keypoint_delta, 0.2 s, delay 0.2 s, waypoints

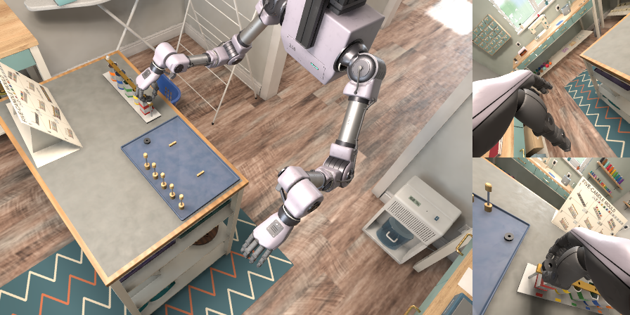R -282 1158 1102, 0 100 0, -86 0 -51, 22, tips 15 29 124, 22 67 125, 5 66 125, -12 42 57, -28 39 51. L 165 1000 394, 0 100 0, 81 0 59, 96, tips 15 12 123, 26 -105 124, 5 -106 125, -16 -106 122, -40 -102 103. Base. Camera 1292, 7 82 57, 100 -9 0

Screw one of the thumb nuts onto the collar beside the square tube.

R500500499489499469510499532t502513496i500494498m500493498r500501499l500501499 L500500500 B500500500
